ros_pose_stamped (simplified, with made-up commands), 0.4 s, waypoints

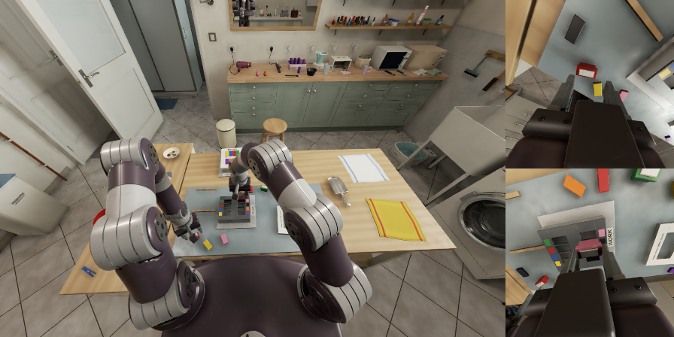R 462 42 134, 0 0 -100, 1 -100 0, 44. L 301 258 91, 1 -1 -100, 46 -89 1, 56. Base. Camera 20 1 857, 65 -2 -76, -3 -100 0
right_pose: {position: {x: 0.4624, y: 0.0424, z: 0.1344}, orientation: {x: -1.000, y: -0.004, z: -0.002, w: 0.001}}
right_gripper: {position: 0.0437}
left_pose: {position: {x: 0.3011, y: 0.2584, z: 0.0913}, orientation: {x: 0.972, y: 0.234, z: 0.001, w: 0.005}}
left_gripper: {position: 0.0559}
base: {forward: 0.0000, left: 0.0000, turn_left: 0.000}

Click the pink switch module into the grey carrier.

right_pose: {position: {x: 0.4625, y: 0.0533, z: 0.1158}, orientation: {x: -1.000, y: -0.004, z: -0.002, w: 0.005}}
right_gripper: {position: 0.0330}
left_pose: {position: {x: 0.2974, y: 0.2643, z: 0.0768}, orientation: {x: 0.972, y: 0.235, z: 0.000, w: 0.003}}
base: {forward: -0.0001, left: 0.0002, turn_left: 0.000}
